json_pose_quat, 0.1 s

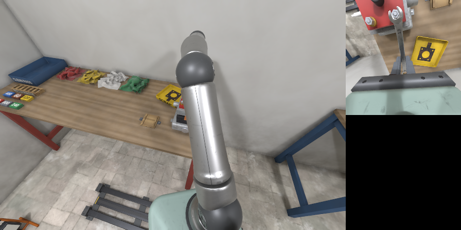R 650 -81 221, 0 1 -100, 53 85 1, 13. Head -10 48. Camera 11 137 679, 65 -11 -75, -17 -99 0
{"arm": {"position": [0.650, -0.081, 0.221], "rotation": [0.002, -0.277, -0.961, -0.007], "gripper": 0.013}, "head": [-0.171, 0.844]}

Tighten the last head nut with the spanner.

{"arm": {"position": [0.637, -0.098, 0.222], "rotation": [0.006, -0.357, -0.934, -0.002], "gripper": 0.000}, "head": [-0.173, 0.844]}
